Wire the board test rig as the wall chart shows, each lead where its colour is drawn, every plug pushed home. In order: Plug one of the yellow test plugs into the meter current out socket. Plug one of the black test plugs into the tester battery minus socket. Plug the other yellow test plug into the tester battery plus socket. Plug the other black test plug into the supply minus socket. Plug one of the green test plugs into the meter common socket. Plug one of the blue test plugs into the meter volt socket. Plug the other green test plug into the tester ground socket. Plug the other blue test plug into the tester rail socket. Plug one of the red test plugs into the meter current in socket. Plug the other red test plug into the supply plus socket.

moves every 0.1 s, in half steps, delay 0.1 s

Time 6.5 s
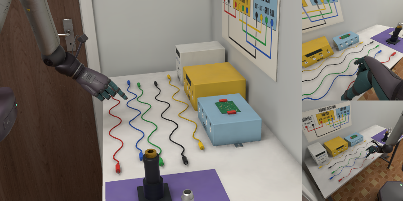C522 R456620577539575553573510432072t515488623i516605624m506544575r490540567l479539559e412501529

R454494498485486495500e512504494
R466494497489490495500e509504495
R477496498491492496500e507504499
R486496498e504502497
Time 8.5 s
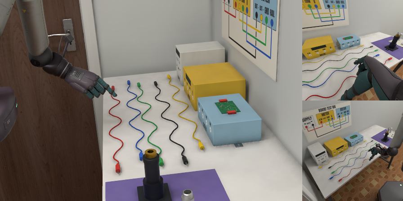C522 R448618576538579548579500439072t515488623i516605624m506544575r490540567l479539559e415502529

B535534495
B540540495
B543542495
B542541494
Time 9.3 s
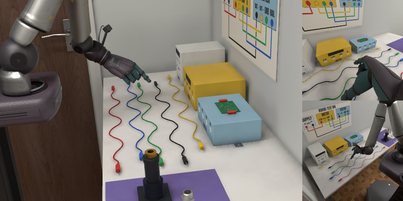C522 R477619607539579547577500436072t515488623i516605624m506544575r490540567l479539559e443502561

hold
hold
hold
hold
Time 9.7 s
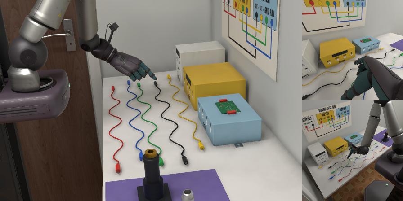C522 R482619613539579547577500436072t515488623i516605624m506544575r490540567l479539559e446502565

hold
hold
hold
hold
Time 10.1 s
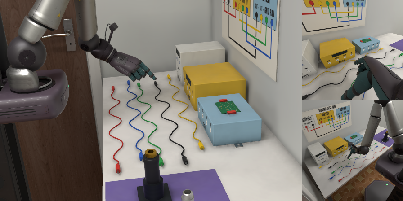C522 R482619613539579547577500436072t515488623i516605624m506544575r490540567l479539559e446502565

R502492510500496500500t500511501i500489501
R506486527501490498500
R517478557503480497500t500513501
R525474583503472497500t500505500i500494500
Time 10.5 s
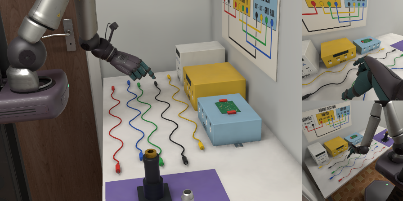C522 R483618615538579548578500438058t515496624i516596625m506544575r490540567l479539559e446502565

R534478608503466499500t500506501i500492501r500500499
R539486621503462499500t500518500i500479500m500500497r500500497l500501498
R542498629500460500500t500501500i499500500m500499500r500500499l500501500
R543506632497460501500l500500501
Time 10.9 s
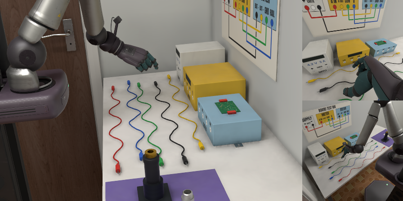C522 R487615629531578554587500450048t515503625i516589626m506544575r490540567l479539559e447503566

R540516633492458503500m500500501
R541524631488458503500
R539536630483458504500e545562557
R537546625480460502500
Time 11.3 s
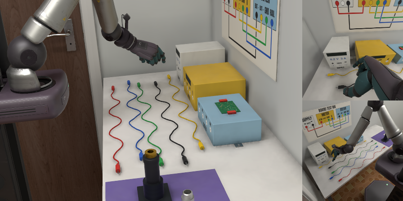C522 R494617655515581557597500475048t515503625i515590625m506544574r490540566l479539560e454510573

R533556610478460501500
R524558591478462501500
R515552561480470500500
R506538537485478500500
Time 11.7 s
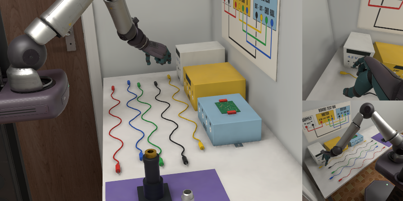C522 R500626674501588548600500498049t515503625i515590625m506544574r490540566l479539560e460521584

R502522516
hold
R498502499
hold
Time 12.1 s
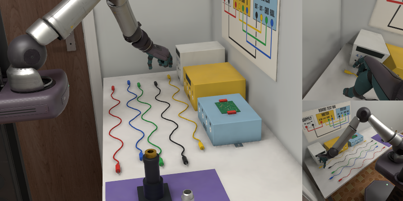C522 R501631679497591542600500508049t515503625i515590625m506544574r490540566l479539560e462526588

hold
R498510504
R500522511
R503536519500498500500
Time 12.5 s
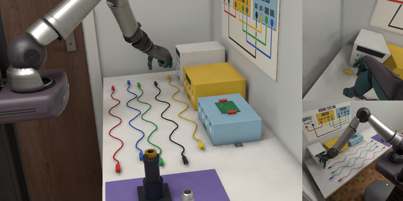C522 R501632679497591542600500508049t515503625i515590625m506544574r490540566l479539560e462526588

R503542523
R504544517
R500538511
R490528502
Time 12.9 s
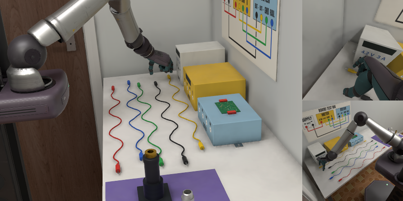C522 R501639682496591542600500509049t515503625i515590625m506544574r490540566l479539560e463532592

R479518498
R469508495
R463502495
R459498493500498500500i500499500
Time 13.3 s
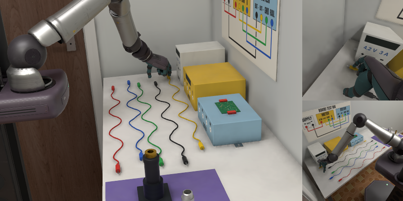C522 R498643683496591542600500509049t515503625i515592625m506544574r490540566l479539560e464535594

R461496494
R472490494i500495501
R484484497
R494484498
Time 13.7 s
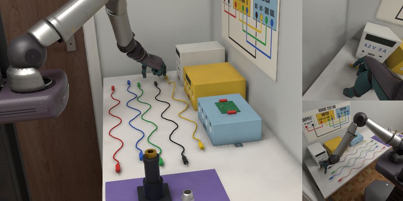C522 R493642682496591542600500509049t515503625i515590625m506544574r490540566l479539560e462533594

R496488498i500501500
hold
hold
hold
R499492497t500504497i500493491
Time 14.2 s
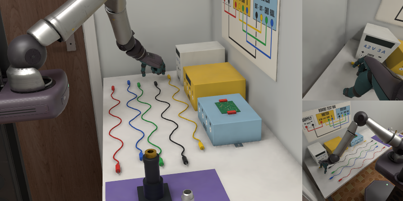C522 R493640682496591542600500510049t515503625i515590626m506544574r490540566l479539560e462531594

R501484494503500499500t501510489i500489484
R502474490504500500500t501512483i501490483
R506464487506500501500i501491490
R513460484506500501500t500509491i501490496
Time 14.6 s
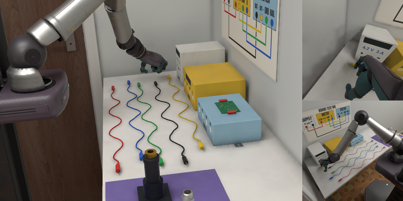C522 R493638681496590543600500510031t517515612i516578609m506544574r490540566l479539560e462530593

R520458478t500510497i501489499
R527466477t500506499i500495500
R532476477502500501500t501507500i501496500
R530496480500500500500t500503498i501494497m500500499r500501499l500500499
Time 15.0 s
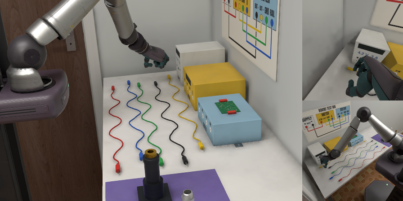C522 R497631678496589545600500510017t516524607i517568608m506544574r490540566l479539560e461525588

R526508490498500499500t500499500i500498500m500500501r500501500l501500500e513514495
R517520496496500498500t501501500
R507522503494500499500t501507498i501493498m500500499r500500499l500500499
R499522506t502518493i503484491m500500497r500500497l500500497
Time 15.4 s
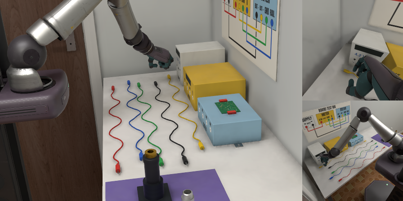C522 R501633677496589545600500510014t517525606i517565607m506543574r490541566l479539560e463526586

R498514506t500500501i500502501m501500500r500500501l500500501
R499508502498500499500m500500502l500500501
Rt499491504m500500502r500500502
hold
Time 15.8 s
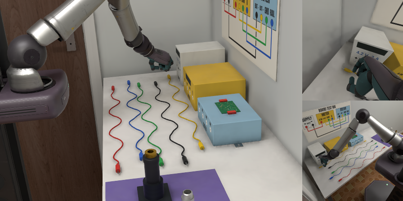C522 R501636678496591542600500510009t518530606i518564607m506543574r490540566l479539559e463529589

hold
R497494497t499494500i499506500
R497490497t498485505i497517506
R496482494502502501500t498481513i497522517
R494476493t501481516i499515515
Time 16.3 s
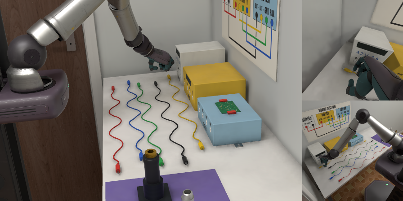C522 R501635678496591542600500510020t516522608i517573610m506543574r490540566l478539559e463528589

R493470491504500500500t500489511
R496466489504500500500t500496505i500502502
R500472489t499499502i500502501
R504482491t499499501
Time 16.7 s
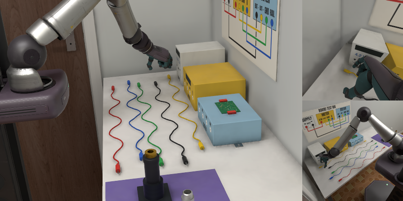C522 R500631677496590544600500509046t516504623i515588625m506543574r490540566l478539559e462525586

R503496497498500499500t500498500
R504506502t499499500
R500514504
R499516506498502499500
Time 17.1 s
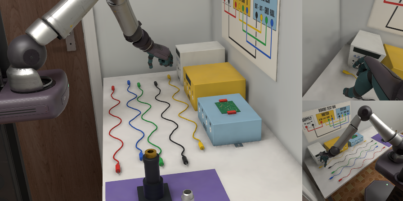C522 R501630676496590544600500509048t515503624i515590625m506543574r490540566l478539559e461524586

R498514506
R498510504498500499500
R498504499498500499500
R498500499
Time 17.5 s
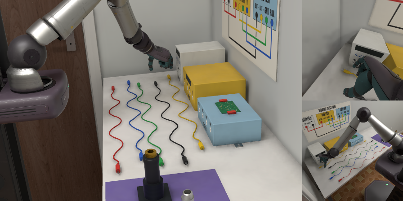C522 R501633678497590543600500508048t515503624i515590625m506543574r490540566l478539559e462526588

hold
hold
hold
R500510504
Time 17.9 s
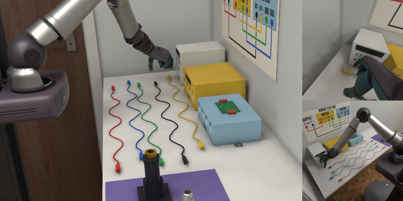C522 R501633678497591542600500508048t515503624i515590625m506543574r490540566l478539559e462526588

R501520513500502500500
R503534523
R503540528500504500500
R503542523
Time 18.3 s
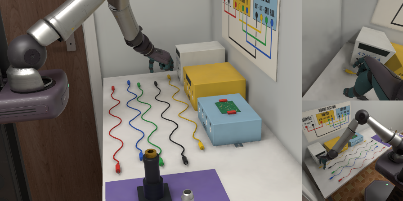C522 R502637680497591542600500508048t515503624i515590625m506543574r490540566l478539559e463529590

R500538515
R491530505
R481520498
R469510495
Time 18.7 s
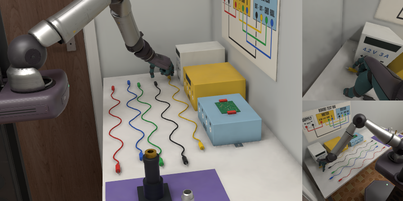C522 R502643683497591542600500506048t515503624i515590625m506543574r490540566l478539559e464535595

R461504494
R459498495
R463492495
R474484495
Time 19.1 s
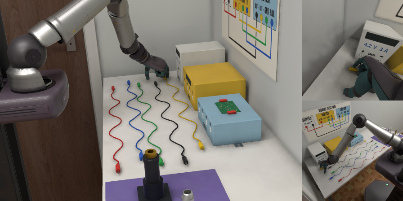C522 R496644683498591542600500506048t515503624i515590625m506543574r490540566l478539559e463535596

R486478496
hold
R499490497
hold
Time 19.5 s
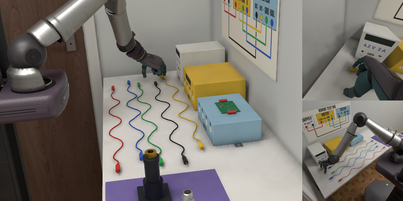C522 R493642682498591542600500506048t515503624i515590625m506543574r490540566l478539559e462532595

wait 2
R500492496t501502499i500497496
R501486494502500501500t502508493i501488483
R502474490504500500500t502512484i501489483
R506464487506500501500t500510484i501491487
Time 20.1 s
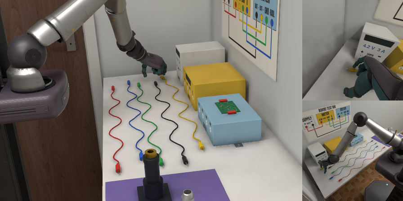C522 R494641682497591542600500506042t516506623i515584620m506543574r490540566l478539559e461532595

R512458483506500501500t500508488i501491496
R518458479506500501500t500509495i501490499
R526466476t501507498i501495500
R530478476i500496500
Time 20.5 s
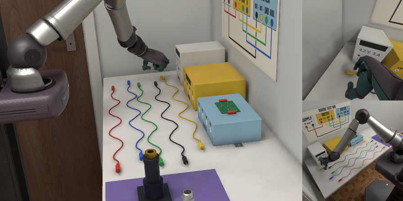C522 R495635680497589545600500506025t516518607i517572608m506543574r490540566l478539559e461527590

R530494480500500500500t500501500i500497499
R527508488498500499500t500508498i502488495m500500498r500500498l501500498
R517520496496500500500t500502500i500499500m500501500r500500501l501500500
R507524503494500499500t501502500i500501501m500500501r500500501
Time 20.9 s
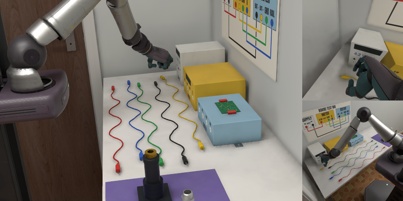C522 R500633677497589546600500506016t517524606i517566607m506543574r490540566l478539559e462526587

R501520507494500499500t501508498i501495499m500500499r500500499l500500499
R499514506t500501501i499502501m500500501r499500500l500500501
Rt500499501i499503501r500500501
R498502499m500500501r500500501l500500501
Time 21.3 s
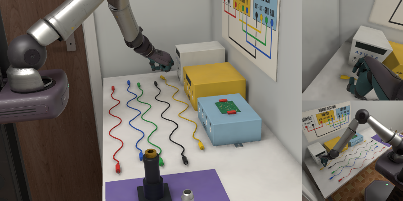C522 R502636678497590543600500506006t518531605i519561606m506543573r490540565l479539558e463529590

hold
hold
hold
R500508504500494500500
R502520512500488500500
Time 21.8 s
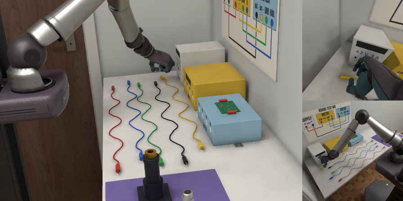C522 R502637678497591542600500506011t518528606i517566608m506544574r490540566l479539560e463529590

R503538523500478500500e523542508
R505548528500470500500
R504546526500470500500
R502536516500476500500
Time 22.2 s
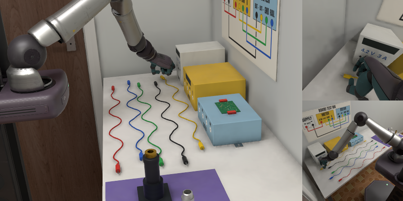C522 R502643681493591542599500517011t518528606i517566608m506544574r490540566l479539560e465535591

R499528506501482498500
R499522502501486498500
R498516499500488500500
R498510499500492500500
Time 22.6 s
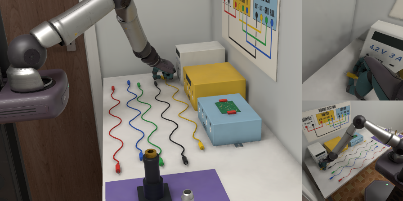C522 R503649684488591540596500529011t518528606i517566608m506544574r490540566l479539560e468540592

hold
hold
hold
Rt500505500i501495500
hold
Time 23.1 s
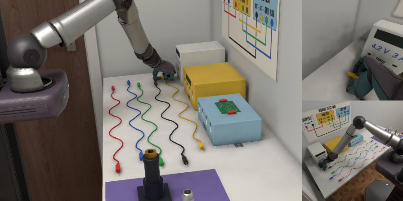C522 R503650684486591540594500533011t518528606i517566607m506544574r490540566l479539560e469541592

hold
R499502497i500496500
Ri500496500
Rt499501501i500496501
